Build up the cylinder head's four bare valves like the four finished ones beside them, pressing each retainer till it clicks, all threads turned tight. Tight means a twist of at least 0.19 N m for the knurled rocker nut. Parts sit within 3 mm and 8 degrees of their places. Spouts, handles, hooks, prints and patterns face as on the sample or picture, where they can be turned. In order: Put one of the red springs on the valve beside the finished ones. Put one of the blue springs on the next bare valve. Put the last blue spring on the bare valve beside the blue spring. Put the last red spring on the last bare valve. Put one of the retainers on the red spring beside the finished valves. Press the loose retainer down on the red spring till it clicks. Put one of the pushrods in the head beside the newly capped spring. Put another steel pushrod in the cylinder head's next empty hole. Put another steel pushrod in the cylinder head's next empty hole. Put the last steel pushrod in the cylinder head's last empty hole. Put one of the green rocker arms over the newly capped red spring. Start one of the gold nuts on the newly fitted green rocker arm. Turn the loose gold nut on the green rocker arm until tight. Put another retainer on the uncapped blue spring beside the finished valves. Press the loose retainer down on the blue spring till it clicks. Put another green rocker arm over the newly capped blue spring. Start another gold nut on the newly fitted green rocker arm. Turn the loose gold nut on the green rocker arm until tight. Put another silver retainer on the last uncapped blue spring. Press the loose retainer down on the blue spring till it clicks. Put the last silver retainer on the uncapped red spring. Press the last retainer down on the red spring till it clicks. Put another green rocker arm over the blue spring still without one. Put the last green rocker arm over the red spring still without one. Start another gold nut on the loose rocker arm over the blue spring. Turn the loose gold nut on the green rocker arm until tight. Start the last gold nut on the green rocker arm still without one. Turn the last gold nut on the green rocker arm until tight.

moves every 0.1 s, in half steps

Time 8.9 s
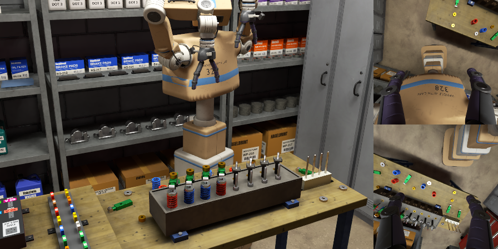C521 R520604632500600499568501573126t500426646i500574647e469532653 L569573695500600500432500427126t500575646i500426647e578528760

R499498504 L499498504
hold
R501496503 Le513510485
Le521516476
Le524520473
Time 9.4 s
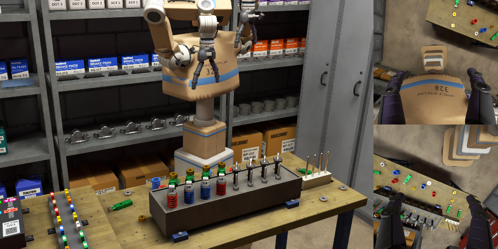C521 R520604632500600500568501573126t500426646i500574647e469532653 L569573695500600500432500427126t500575646i500426647e580529758

Le523522470
L503498507e523520474
L515498517e522508493
L528498529
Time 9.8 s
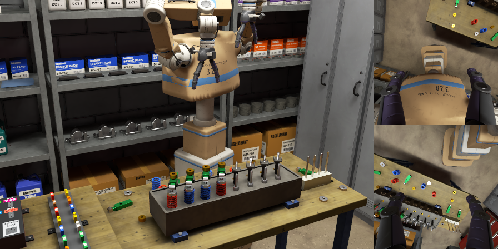C521 R520604632500600500568501573126t500426646i500574647e469532653 L570573696500600500432500427126t500575646i500426647e585531755

L543498544
L554498552
L557498554
L554500549e524488531
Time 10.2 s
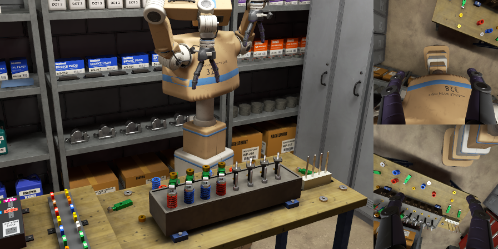C521 R521604632500600500568501573126t500426646i500574647e469532653 L581573705500600500432500427126t500575646i500426647e589526764

L544500542
L535498534
L525498527
L518498520
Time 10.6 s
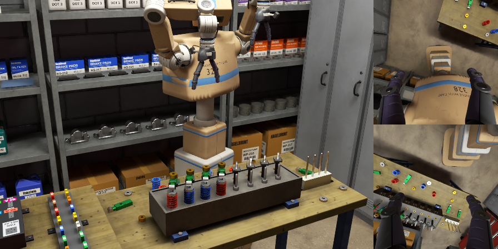C521 R521604632500600500568501573126t500426646i500574647e469532653 L589573712500600500432500427126t500575646i500426647e592525769

hold
hold
hold
hold
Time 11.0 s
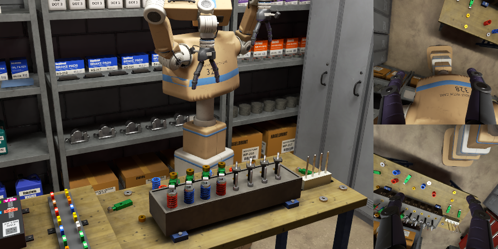C521 R521604632500600500568501573126t500426646i500574647e469532653 L590573713500600500432500427126t500575646i500426647e592525770

hold
L500498507
hold
L500498507
hold
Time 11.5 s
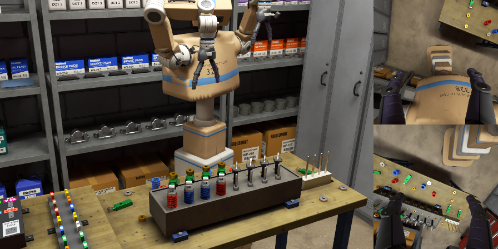C521 R521604632500600500568501573126t500426646i500574647e469532653 L590573713500600500432500427126t500575646i500426647e592524770

hold
hold
R499494504 L499494504
R499486504e504484505 L499486504e506492495
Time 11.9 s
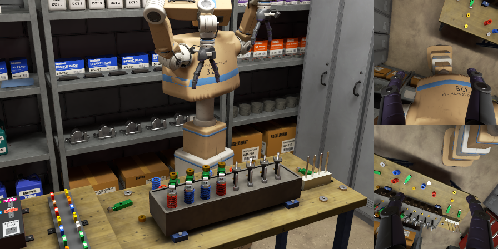C521 R520603632500600500568501573126t500426646i500574647e469532653 L590572713500600500432500427126t500575646i500426647e592524770

R499474504e503468509 L499476504e507480493
R499464504e503456509 L499464504e506468492
R499456504e503452509 L499456504e509466494
R501444503e505448513 L501446503e517464497
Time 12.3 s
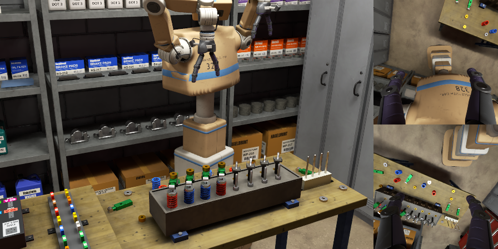C521 R520595632500600500568501573126t500426646i500574647e469524655 L590564714500600500432500427126t500575646i500426647e594518770

R501446503e506450512 L501448503e515464496
R501454503e505456503 L499454504e509464494
R499456504e503458499 L499456504e506464495
R498456503e503458499 L501456503e506464495
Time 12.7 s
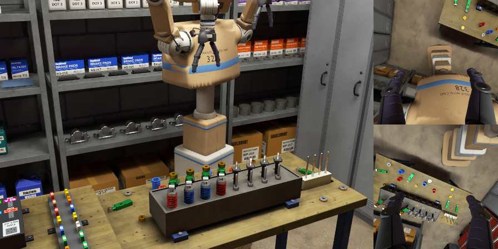C521 R520585632500600500568500573126t500426646i500574647e469514657 L590554713500600500432500427126t500575646i500426647e596510770

R499454504e503458499 L499456504e508462496
R501458503e504460498 L499460504e506464495
R501456503e504460498 L501458506e507464493
R499456504e504460498 L501458506e507466493
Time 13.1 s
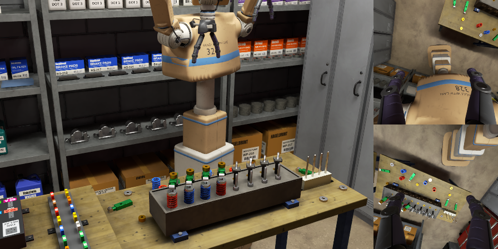C521 R520576632500600500568501573126t500426646i500574647e469505657 L590545714500600500432500427126t500575646i500426647e597501769

R499456504e504460498 L501458503e507464493
R499458504e504460498 L498458503e507464493
R501458503e504460498 L499458504e507466493
R501456503e504460498 L501458506e510466492
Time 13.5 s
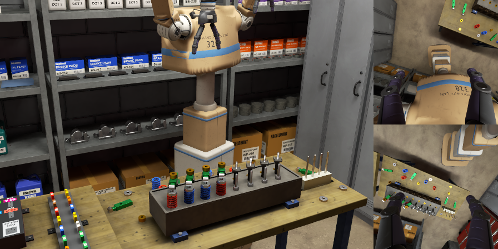C521 R520567632500600500568501573126t500426646i500574647e469496657 L590536713500600500432500427126t500575646i500426647e598493768

R499458504e504460498 L499460504e510466492
R499458504e504460498 L499458504e511468491
R499462504e502462497 L499462504e512470489
R499470504e501466491 L499470504e512472486
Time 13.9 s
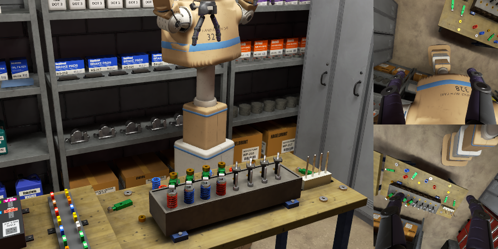C521 R520560632500600500568501573126t500426646i500574647e469487657 L590528713500600500432500427126t500575646i500426647e600486767

R499482504e503478492 L499484504e514486487
Le511502491
hold
hold
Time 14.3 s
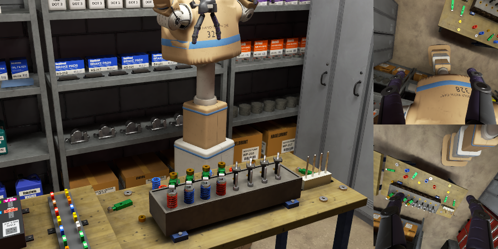C521 R520559632500600500568501573126t500426646i500574647e469485656 L590527713500600500432500427126t500575646i500426647e602484766

hold
hold
B501499498
B504496492
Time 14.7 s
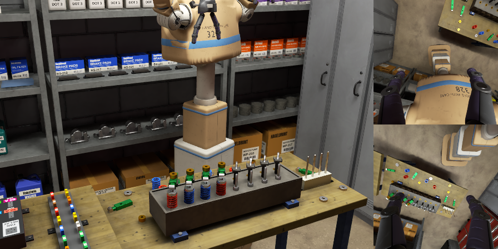C521 R520558632500600499569501573126t500426646i500574647e469485656 L590527713500600500431500427126t500575646i500426647e602484766

B509490482
B513485473
B517480464
B521475455
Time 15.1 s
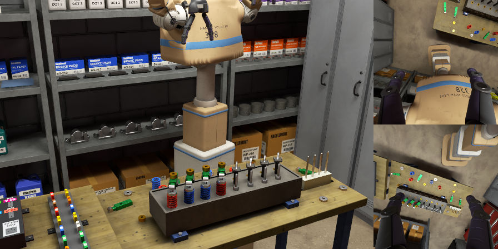C521 R509558624499600499575501566126t500426646i500574647e462485652 L586527698500600500425500434126t500575646i500426647e602484751

B525471448
B528467441
B531463433
B532460428
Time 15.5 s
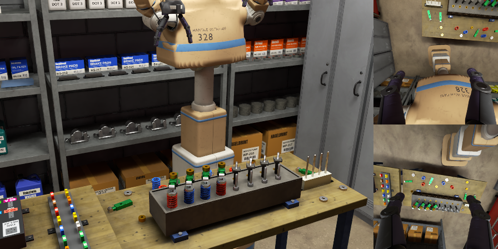C521 R488558611499600500584501554126t500426646i500574647e444485647 L576527673500600500416500446126t500575646i500426647e600484720

B534457424
L497496505 B537454420
B537454419
B537453417
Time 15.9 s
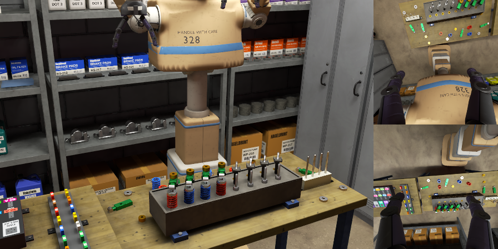C521 R449558598499600500596501530126t500426646i500574647e419485645 L549527635500600500404500471126t500575646i500426647e588484680

R501496506 B538452416
B537454419
B536455421
B535456423
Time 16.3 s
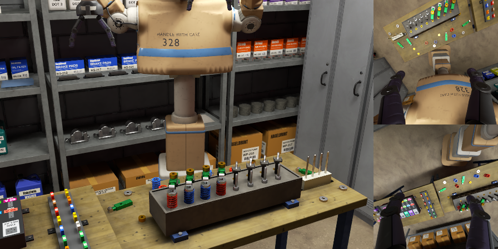C521 R416558596500600500600500509126t500426646i500574647e393485649 L521527610500600500400500491126t500575646i500426647e565484642

B532460429
B530463434
B528466439
B524471447
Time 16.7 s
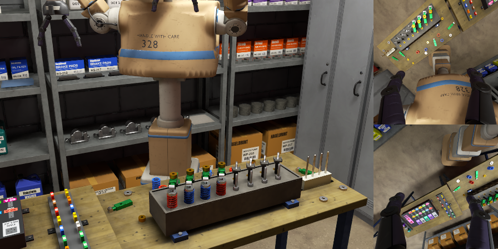C521 R381558601500600500599500487126t500426646i500574647e373485657 L488527592500600500401500514126t500575646i500426647e541484615

B521475455
B517480464
B513485472
B509490481
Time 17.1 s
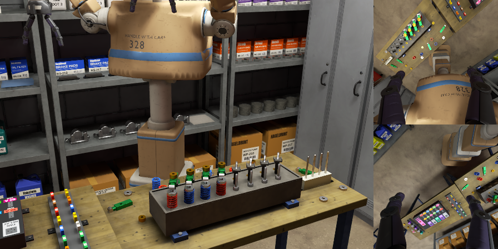C521 R366558606500600500597500477126t500426646i500574647e363485663 L471527586500600500403500524126t500575646i500426647e525484602

B505495491
hold
hold
hold
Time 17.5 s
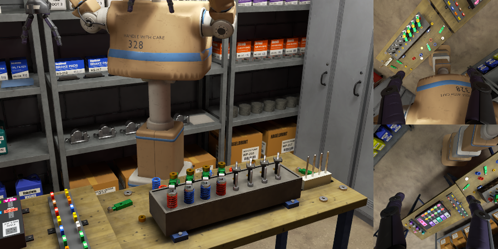C521 R366558607499600500597501476126t500426646i500574647e361484663 L470527585500600500403500524126t500575646i500426647e522484601

hold
hold
hold
hold
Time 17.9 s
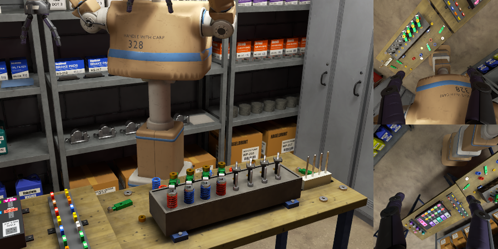C521 R365559606500600500597500476126t500426646i500574647e361485663 L470527585500600500403500524126t500575646i500426647e521484600

hold
L505498503
L502502508504500501500
L496508517513498499500
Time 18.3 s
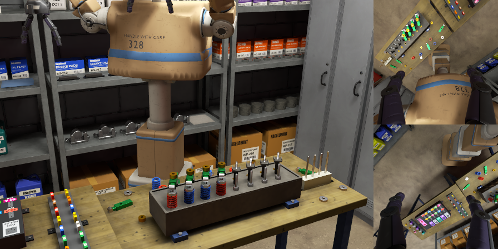C521 R365558606499600500597501476126t500426646i500574647e361485663 L470528586500600503403500524126t500575646i500426647e521484600

R502498501 L489516526524498500500e497512483
L482522536535496502500e498514482
L473526542543492505500e498518474
L461528546550488508500e498524467
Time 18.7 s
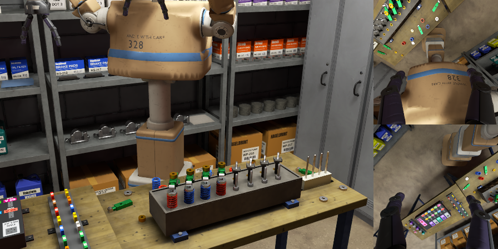C521 R365558606499600500597501476126t500426646i500574647e361485663 L464533594498596529402493519126t500575646i500426647e521487596

L448532544553484512500e499530463
L433536534554478517500e498536460
L420544518550470520500e501540457
L413558496542462520500e502542455
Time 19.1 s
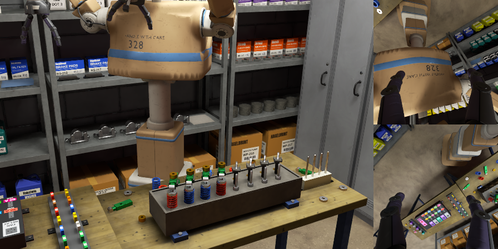C521 R365559606499600500597501476126t500426646i500574647e361485663 L448541601481577561402479496126t500575646i500426647e521494588

L416580474530456520500e503546456
L428606453516450516500e504548459
L451632437502450508500e504550462
L481650429486456500500e505550465
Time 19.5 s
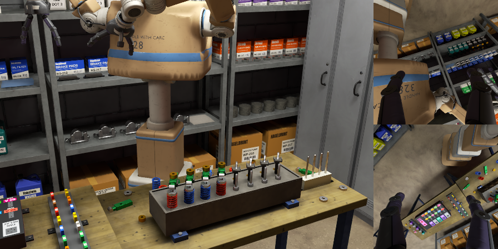C521 R365558606499600500597501476126t500426646i500574647e361485663 L433566589454568557412473462126t500575646i500426647e521504580

L512670426472462488500e504552466
L548676431464472478500e504552469
L578670440457484470500e504550473
L600650450456496465500e502546480
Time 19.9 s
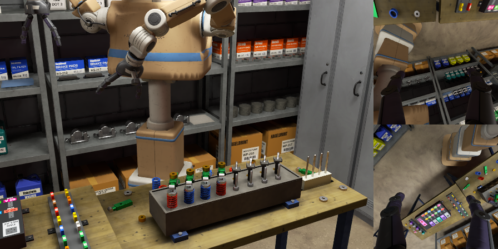C521 R365558606499600500597501476126t500426646i500574647e361485663 L444603574460586530414476454126t500575646i500426647e523516573

L616630459458506462500e500544483
L620608466461514461500e500542486
L615582475466520462500e498536489
L601560480471520465500e496530492
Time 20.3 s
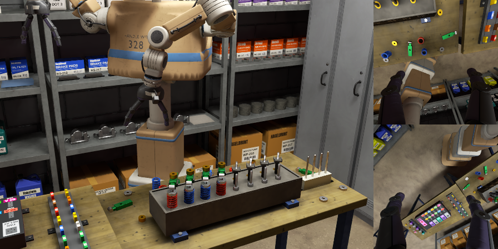C521 R365558606499600500597501476126t500426646i500574647e361485663 L468625567487599509406490469126t500575646i500426647e524525569

L580538487480518472500e495526494
L560524490486514478500e496522495
L535512495492510487500
L516504499496504495500
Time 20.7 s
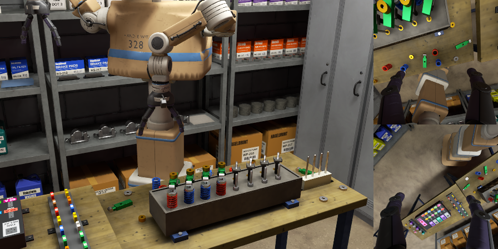C521 R365558606499600500597501476126t500426646i500574647e361485663 L479630564499600501403499478126t500575646i500426647e524529568

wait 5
L502496501
hold
hold
hold
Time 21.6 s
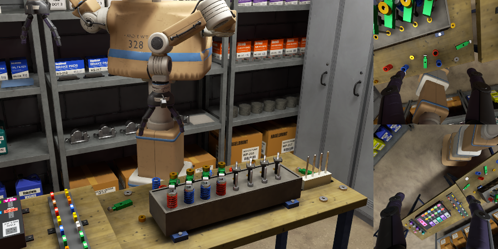C521 R365558606499600500597501476126t500426646i500574647e361485663 L479630564500600500403500478126t500575646i500426647e524529568

L502518504500498500500t500489500i500511500
L502542504500494500500t500488500i500512500
L503566502498488499500t500489500i500511500
L503580502497486501500t500493499i500510499
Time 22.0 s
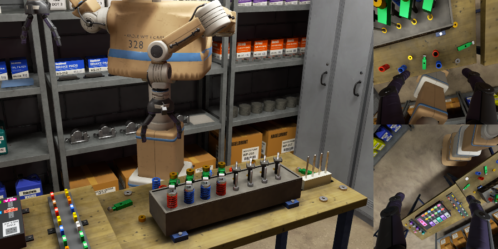C521 R365558606499600500597501476126t500426646i500574647e361485663 L479638564501600500404501473108t500563646i500438647e522535567

L503592502499486502500t500494500i500511500
L503594502499486502500t500495500i500511500
L503596502499484502500t500494500i500512500
L502594501499484502500t500493500i500512500e496596512
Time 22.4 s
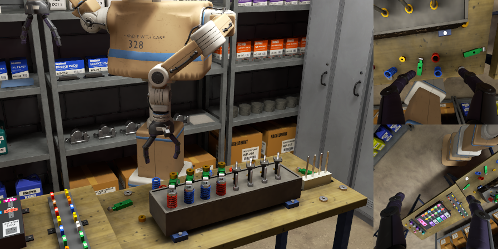C521 R365558606499600500597501476126t500426646i500574647e361485663 L479659564500600500407500463087t500555646i500451647e519551568

L502590501499486502500t500492500i500512500e498598518
L505586503497488501500t500492500i500512500e496588524
L503566502497492501500t500492500i500511500e494566523
L503544502499494502500t500492500i500505500e495546518
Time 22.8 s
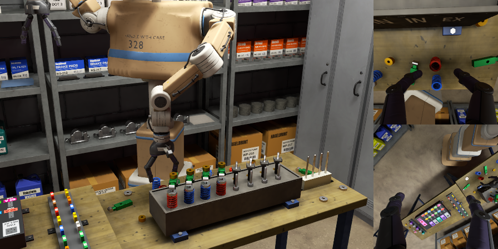C521 R365558606499600500597501476126t500426646i500574647e361485663 L479677564500600500411500455063t500545646i500466647e518570572

L502520501t500492500i500504500
L502504501t500489500
Lt500495499i500510498
Lt500480495i500532489
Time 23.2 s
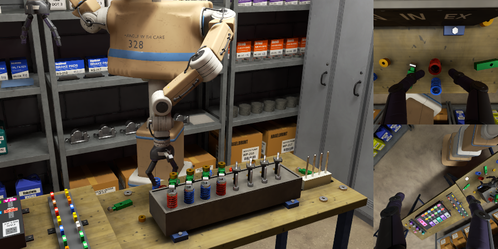C521 R365558606499600500597501476126t500426646i500574647e361485663 L479680564500600500411500454046t500534646i500471646e518572573

L503500502t500492499i500510498
L503514502t500501501i500490502
L504526505i500481505
L504530505
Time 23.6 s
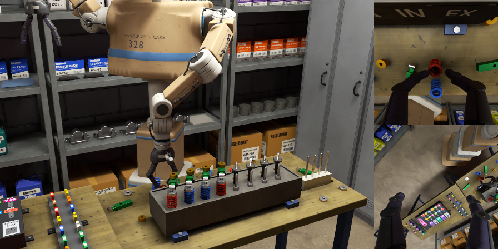C521 R365558606499600500597501476126t500426646i500574647e361485663 L479683564500600500411500454037t500529646i500475646e517574575

L505526503
L503514502
hold
hold
